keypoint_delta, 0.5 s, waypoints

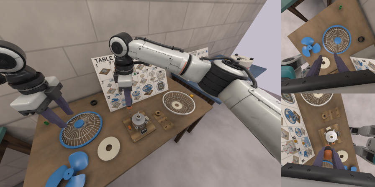R -60 348 320, 0 100 0, 8 0 -100, 29. L -311 344 215, 0 100 0, -12 0 99, 50. Base. Camera 572, 0 68 73, 100 0 0

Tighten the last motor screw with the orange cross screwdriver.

R500499498486499462514499542 L500499500 B500500500
